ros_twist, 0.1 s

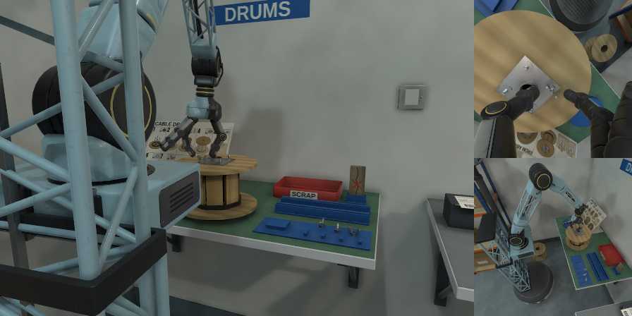R 644 83 1031, -5 7 -100, -59 81 9, 44, tips 0 -37 177, 30 124 157, 0 30 178, -30 125 157. Base. Camera -391 -372 1231, 93 30 -20, 30 -95 -1

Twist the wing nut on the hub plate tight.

twist: {linear: {x: 0.001, y: 0.007, z: 0.000}, angular: {x: 0.00, y: 0.00, z: 0.00}}
gripper: {position: 0.043}
thumb: {thumb_x: 0.000, thumb_y: 0.055, thumb_z: -0.008}
index: {index_x: 0.000, index_y: 0.000, index_z: 0.000}
middle: {middle_x: 0.000, middle_y: 0.000, middle_z: 0.000}
ring: {ring_x: 0.000, ring_y: 0.000, ring_z: 0.000}
cmd_vel: {linear: {x: 0.000, y: 0.000}, angular: {z: 0.00}}
